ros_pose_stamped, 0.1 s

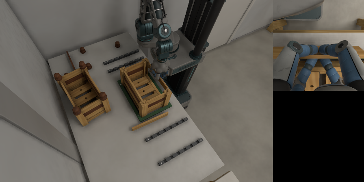R 245 184 53, 0 0 -100, 70 71 0, 12, tips 0 -15 157, 15 0 156, 0 16 157, -17 0 157. Base. Camera 683 710 979, -24 -45 -86, -89 46 1
pose: {position: {x: 0.2450, y: 0.1842, z: 0.0532}, orientation: {x: 0.379, y: 0.926, z: 0.001, w: 0.001}}
gripper: {position: 0.0118}
thumb: {thumb_x: 0.0000, thumb_y: -0.0145, thumb_z: 0.1566}
index: {index_x: 0.0152, index_y: 0.0000, index_z: 0.1562}
middle: {middle_x: 0.0000, middle_y: 0.0163, middle_z: 0.1566}
ring: {ring_x: -0.0167, ring_y: 0.0000, ring_z: 0.1568}
base: {forward: 0.0000, left: 0.0000, turn_left: 0.000}

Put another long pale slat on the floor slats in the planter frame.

pose: {position: {x: 0.2463, y: 0.1847, z: 0.0952}, orientation: {x: 0.379, y: 0.926, z: 0.001, w: 0.001}}
gripper: {position: 0.0000}
thumb: {thumb_x: 0.0000, thumb_y: 0.0093, thumb_z: 0.1412}
index: {index_x: -0.0176, index_y: 0.0000, index_z: 0.1321}
middle: {middle_x: 0.0000, middle_y: -0.0182, middle_z: 0.1319}
ring: {ring_x: 0.0190, ring_y: 0.0000, ring_z: 0.1312}
base: {forward: 0.0002, left: 0.0000, turn_left: 0.000}
